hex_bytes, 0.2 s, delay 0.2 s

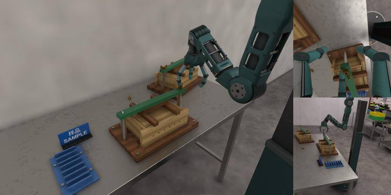R 209 387 808, -1 100 2, -16 1 -99, 91, tips 0 -51 152, 45 26 152, -51 29 152. Base. Camera 573, -1 51 86, 100 2 0

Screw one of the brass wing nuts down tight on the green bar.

80180D8098008008007D78008008008008008008227FB7F5800800800
